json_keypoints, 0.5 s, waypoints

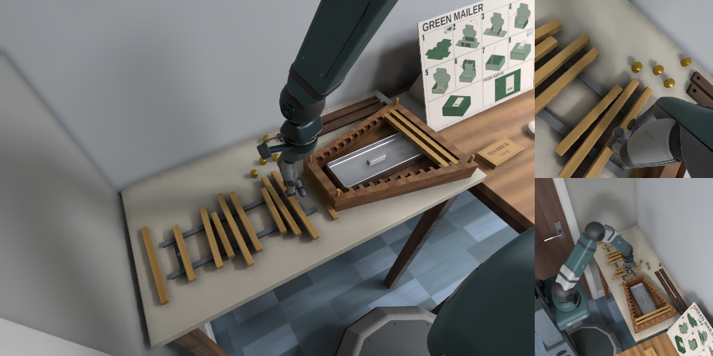R 464 150 51, -56 9 -83, 82 -10 -56, 0, tips 33 62 108, 20 42 64, 5 43 114. Base. Camera 142 357 594, 58 -25 -78, -49 -87 -9
{"arm": {"points": [530.9, 139.2, 150.3, 455.8, 151.4, 56.9, 472.2, 149.4, 45.6], "thumb": [32.8, 62.3, 108.3], "index": [20.4, 42.2, 63.8], "middle": [4.7, 43.2, 114.0]}, "base": [0.0, 0.0, 0.000]}

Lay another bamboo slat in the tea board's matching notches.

{"arm": {"points": [530.9, 139.6, 132.2, 455.9, 151.6, 38.7, 472.3, 149.6, 27.4], "thumb": [32.2, 63.1, 107.9], "index": [20.3, 41.5, 63.6], "middle": [4.7, 43.1, 113.9]}}
